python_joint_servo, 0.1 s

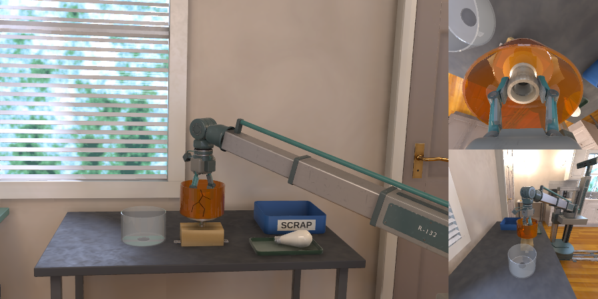R joints 44 104 238 239 0 -104 -167, 701 -634 158, 0 0 -100, -84 -54 0, 52. Torso joints 447. Base. Camera 873 1011 561, -14 -98 -15, -99 14 3
arm.servo_j([0.772, 1.817, 0.238, 0.239, -0.003, -1.819, -2.914])
arm.gripper.move(0.052)
torso.move(0.447)
base.move(0.000, 0.000, 0.000)

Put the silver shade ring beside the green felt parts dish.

arm.servo_j([0.772, 1.844, 0.242, 0.242, -0.003, -1.846, -2.914])
arm.gripper.move(0.043)
